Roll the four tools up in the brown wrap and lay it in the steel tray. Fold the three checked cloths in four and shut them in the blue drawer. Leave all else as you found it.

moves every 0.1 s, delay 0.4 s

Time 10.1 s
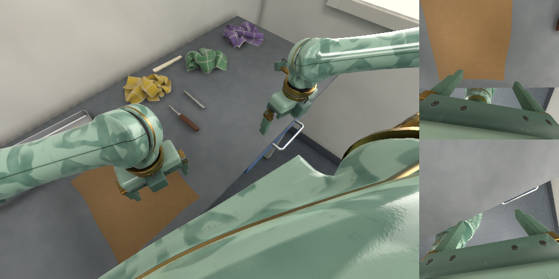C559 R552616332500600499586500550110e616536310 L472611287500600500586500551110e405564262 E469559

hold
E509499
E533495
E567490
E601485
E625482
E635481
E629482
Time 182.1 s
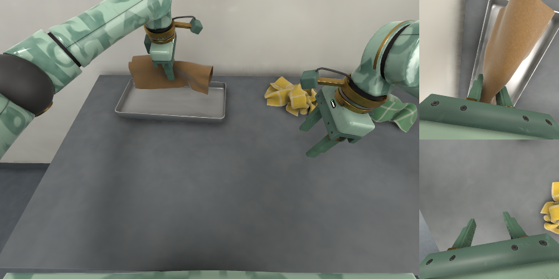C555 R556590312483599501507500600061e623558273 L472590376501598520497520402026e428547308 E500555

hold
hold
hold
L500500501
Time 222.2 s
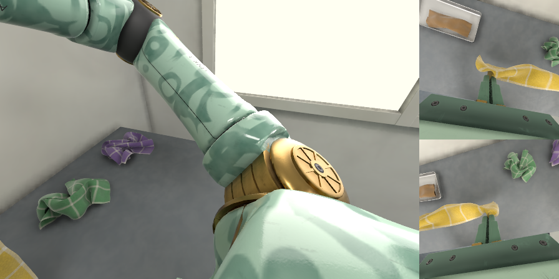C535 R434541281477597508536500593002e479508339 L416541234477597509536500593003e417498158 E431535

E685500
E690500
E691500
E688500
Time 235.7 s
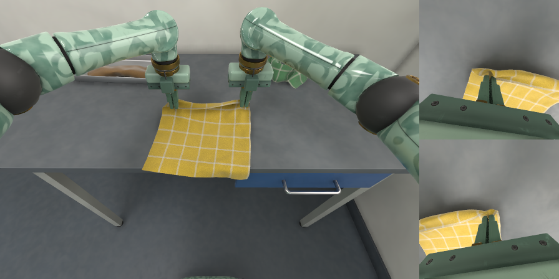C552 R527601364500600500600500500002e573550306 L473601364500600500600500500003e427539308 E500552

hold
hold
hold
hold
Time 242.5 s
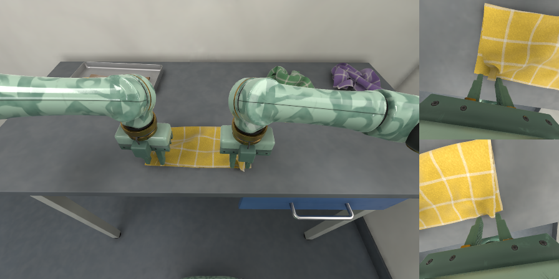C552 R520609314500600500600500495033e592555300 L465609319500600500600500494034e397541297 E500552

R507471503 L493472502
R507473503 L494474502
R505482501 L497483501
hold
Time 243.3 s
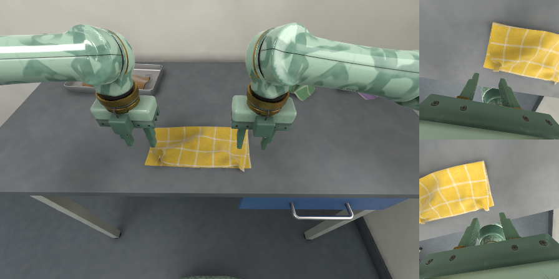C552 R525591316500600500600500495045e596542300 L460591320500600501600500494045e393529294 E500552

R514499506500499500500 L500526487517500499500
R516499507500499500497e512505493 L501525488518500498500
R517500508500499500500 L501525489518500498500
R517500508 L501524491518501499500
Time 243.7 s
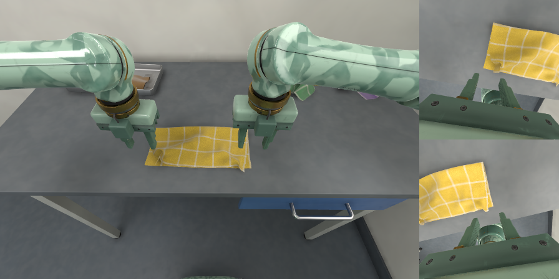C552 R527591317500600500600500495045e596541300 L460594319500600507600500495045e393530293 E500552

R517500507500499500500 L500523496516500499500
R517500507 L500520501514500499500
R516500507500499500500 L501512507509500499500
R516499508 L501505511
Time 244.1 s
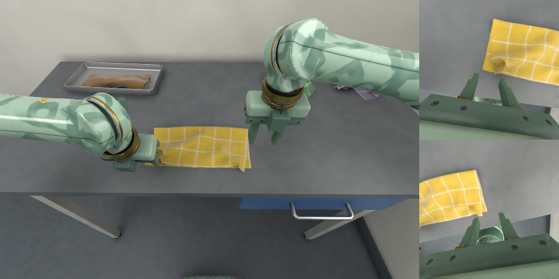C552 R533591320500600500600500496042e601543297 L460605315502595532600500495045e389538290 E500552

R516499507500499500500 L501501514
R515500506 L499500513
R514500506 L495500508
R513499506501499499497 L491500502
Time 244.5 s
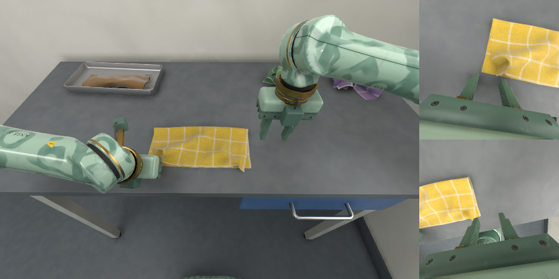C552 R540591323500600500600500497042e606544294 L460612316503588547600500495045e388547289 E500552

R511499505 L489499500
R511499504 L489499499
R511500504 L489499500
R509500504500499500500 L489499499
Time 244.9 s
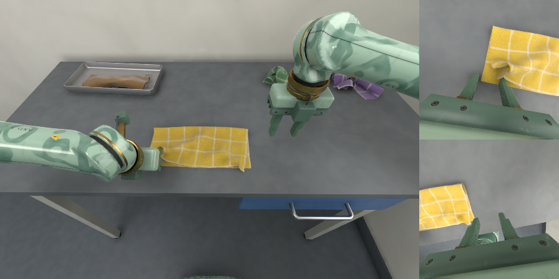C552 R546591326500600499600500498042e609544291 L459612321503588547600500495045e388547289 E500552

R505499502 L489499499
L488498499
L488489499
R500500500 L491478498
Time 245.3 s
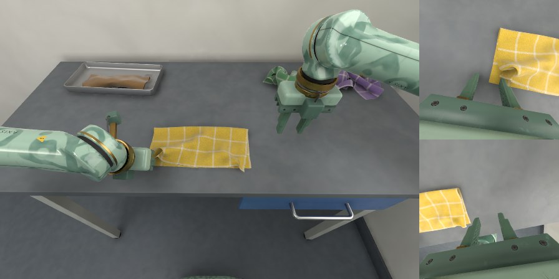C552 R551591328500600500600500499039e612544290 L454612321503588547600500495045e384547285 E500552

L502473503496500501500
L515473508491500501503
L526476513488500501500
L532481514487501501500
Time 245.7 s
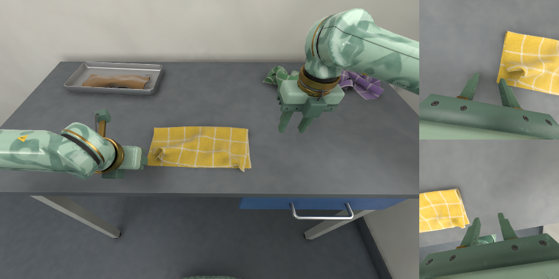C552 R552591329500600500600500500039e612544289 L450609320503588547600500495045e380545280 E500552

L537488513487501501500
L540495511488500501500
L541499511488500501500
L541500510488500501500
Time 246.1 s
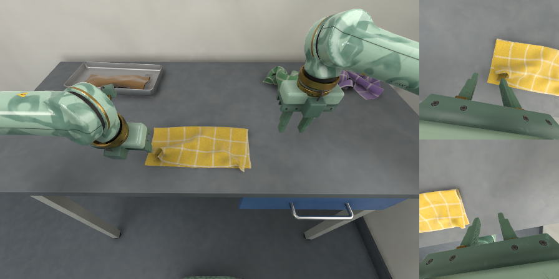C552 R552591329500600500600500500039e612544289 L457599324502593535600500494048e384538286 E500552

L539500510489501500500
L536501509490501500503
L531501508491500500500
L526501506493500500500
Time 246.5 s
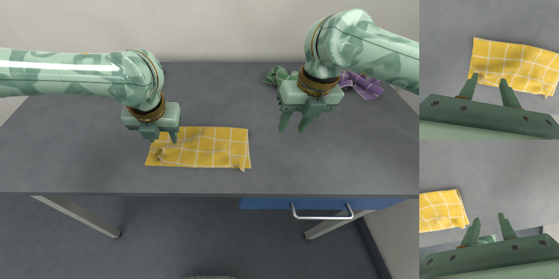C552 R552591329500600500600500500039e612544289 L473597329501598517600501493048e402533299 E500552

L515500504496500500500
L505500501
hold
hold
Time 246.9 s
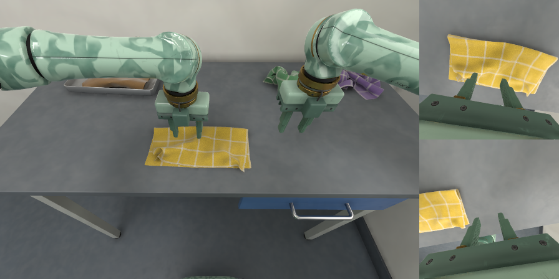C552 R552591329500600500600500500039e612544289 L488597332500600503600500493051e419533306 E500552

hold
hold
L501507501
L503515502500500500497
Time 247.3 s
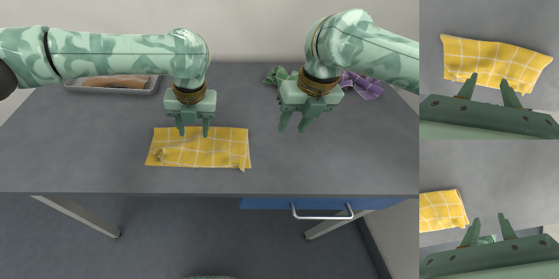C552 R552591329500600500600500500039e612544289 L490597333500600500600500493051e424533307 E500552

L505519502
L505518502
L504517501500499500500
L502516501
L501515501
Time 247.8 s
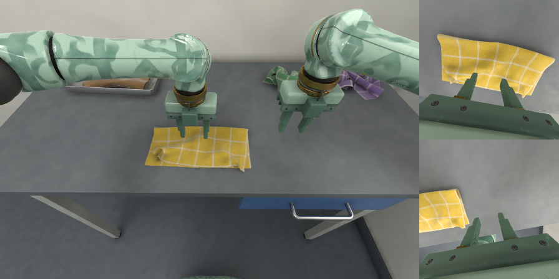C552 R552591329500600500600500500039e612544289 L491600334500600500600500493048e424535308 E500552

L501513500
L501509499
L500506500
L500505500
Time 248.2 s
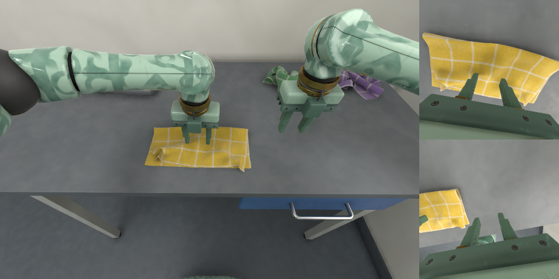C552 R552591329500600500600500500039e612544289 L492608334500600499600500494048e427540308 E500552

L500504499
L500504499
L500504499
hold
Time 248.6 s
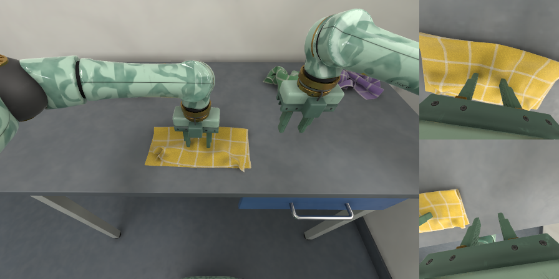C552 R552591329500600500600500500039e612544289 L493612335500600500600500494048e427543308 E500552

hold
L499503500500499500494
hold
L500503500500500500494
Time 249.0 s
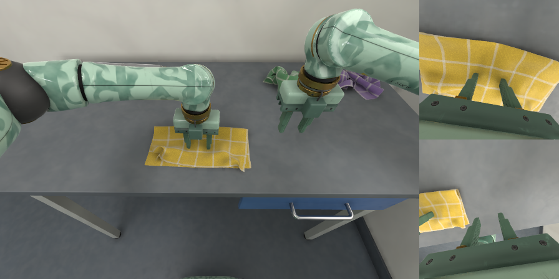C552 R552591329500600500600500500039e612544289 L493614335500600500600500494048e428544308 E500552

hold
L499503499500500500495
hold
hold
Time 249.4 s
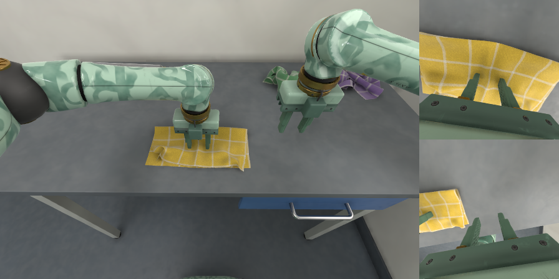C552 R552591329500600500600500500039e612544289 L493614335500600500600500495042e427544308 E500552

hold
L500503499500500501494
hold
L500503500500500500495
hold
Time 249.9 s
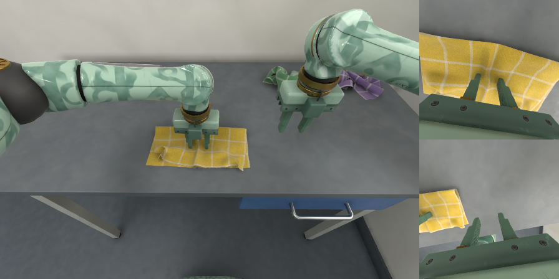C552 R552591329500600500600500500039e612544289 L493614335501600500600499494037e427544308 E500552

L499503499500500500494
hold
L499503499500500500495
hold
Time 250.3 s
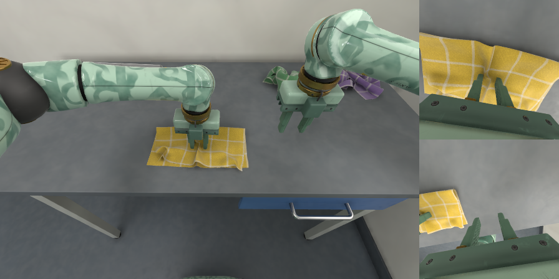C552 R551591329500600500600500500039e612544289 L493614335500600501600500494027e427544308 E500552

L499503499499500501493
hold
L500503500500500500494
L499503500500500500494
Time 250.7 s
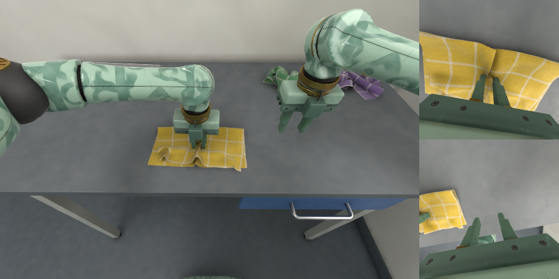C552 R552591329500600500600500500039e612544289 L493614335501600501600500494018e427544308 E500552

hold
hold
hold
hold
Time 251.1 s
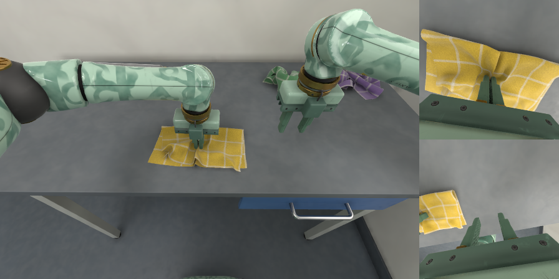C552 R551591329500600500600500500039e612544289 L493614335500600500600500494003e427544308 E500552

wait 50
L499496499
L499489499
L500483500
L500482499
L500481500
L500483500
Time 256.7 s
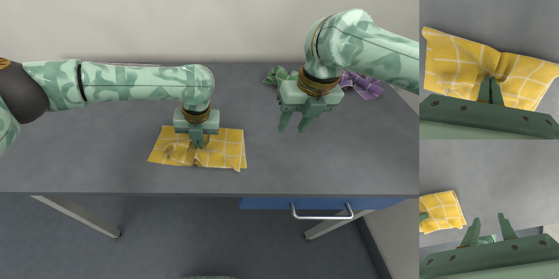C552 R552591329500600500600500500039e612544289 L493613335500600500600500494002e427543308 E500552

L500489500
hold
hold
hold
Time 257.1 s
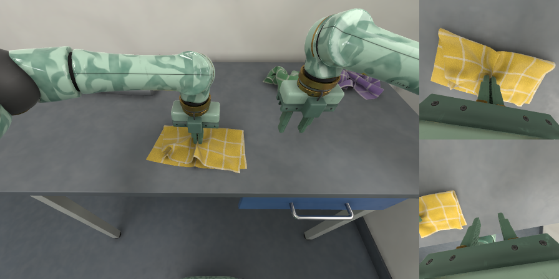C552 R552591329500600500600500500039e612544289 L493606334500600500600500494002e427539308 E500552

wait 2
R500500499500492500500e499506500 L500505500
R500500499500484500500 L500511500
R500500499500481500500 L500514499
R500499500500481500500 L500513499
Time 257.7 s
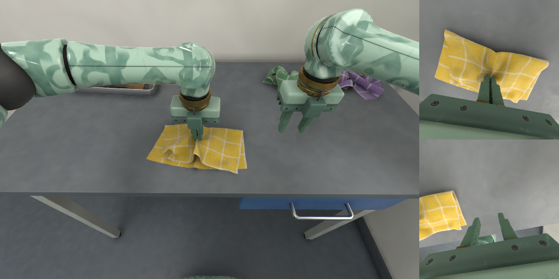C552 R552591329500600500600500500039e612544289 L493604334500600500600500494002e427537308 E500552

R499499499500480500500 L500513499
R499500499500480500500 L500513499
R500500500500480500500 L500510499
R500500500500481500500 L500506500
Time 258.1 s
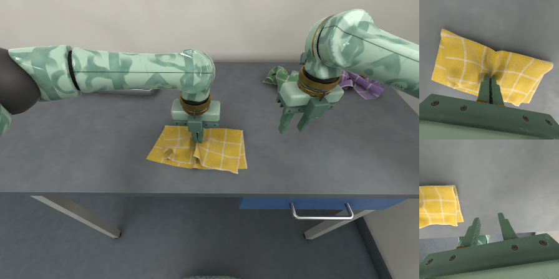C552 R552591329500600500598500517039e612546289 L493607335500600500600500494002e427540308 E500552

R500500499500481500500 L500504500
R500499499500480500500 L500504499500500500511
R500499500500480500500e498508500 L500503499
R500500500500481499497 L499502499500500500518
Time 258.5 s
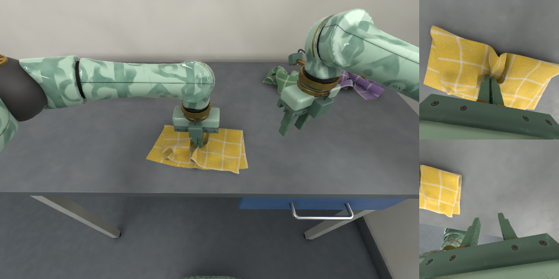C552 R551591329500600500589500545039e611548289 L493612334500600500600500494002e427543308 E500552

R500500500501481499497
R500500500501480500500 L500502500500500500509
R500500499500480500500
R500500500500481500500 L500502499500500500509
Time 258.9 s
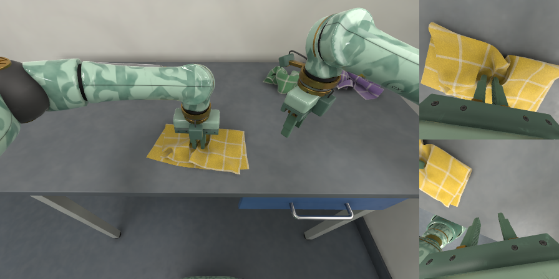C552 R552591329500600500573501568039e611550289 L493614335500600500600500494013e428544308 E500552

R500499500500481500500
R500500500500481500500 L500502499500500500509
R500500499500480500500e497508500
R500500500500480500500 L500501500
